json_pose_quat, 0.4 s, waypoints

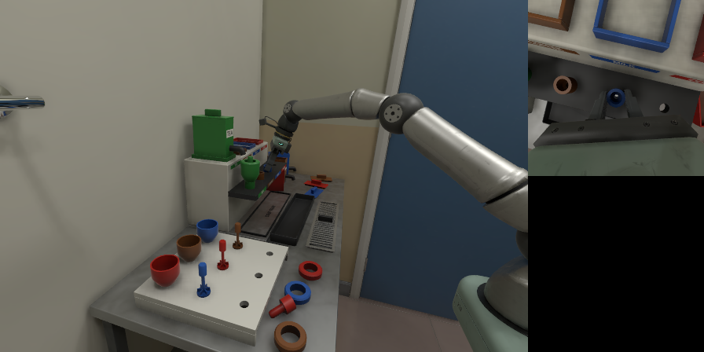R 700 -341 171, 36 12 -92, 31 -95 0, 31. Base. Camera 438 548 437, 28 -91 -31, -95 -31 3
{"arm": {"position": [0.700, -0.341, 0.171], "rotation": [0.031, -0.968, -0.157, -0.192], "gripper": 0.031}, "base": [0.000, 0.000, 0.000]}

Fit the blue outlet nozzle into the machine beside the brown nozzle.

{"arm": {"position": [0.700, -0.340, 0.169], "rotation": [0.033, -0.969, -0.156, -0.187], "gripper": 0.045}}
